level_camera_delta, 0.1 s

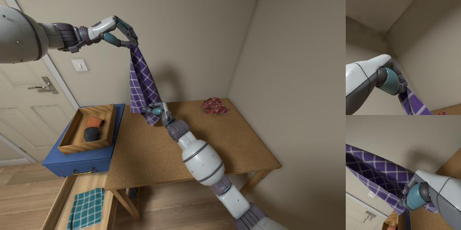R -150 455 581, -95 10 29, 30 0 96, 0, tips 20 49 154, 31 62 155, 6 60 154. L -172 140 639, 75 58 31, -54 81 -23, 0, tips 15 -48 154, 26 -59 153, 6 -63 156. Base. Head -7 41. Camera 1506, 0 66 75, 100 0 0

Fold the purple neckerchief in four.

R500500500500500500501t504528489i497480492m501492496 L500500500500500500500t509469488i502514493m501511494 B500500500
